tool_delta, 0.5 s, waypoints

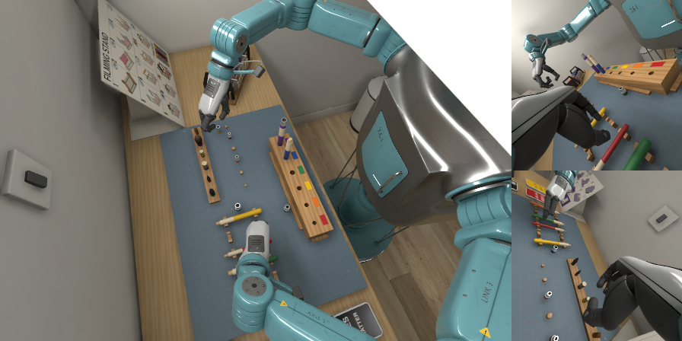R -107 552 427, 0 100 0, -57 0 -82, 13, tips 17 28 106, 17 66 107, 7 44 74. L 13 632 124, 1 98 18, 0 18 -98, 12, tips 15 -28 125, 16 -66 125, 7 -44 75. Base. Camera 717, 0 89 45, 100 0 0

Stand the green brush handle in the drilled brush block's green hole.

R500500500t500500500i500500499m500500500 L465565489485531463499t500500500i500500500m500500500 B500500500
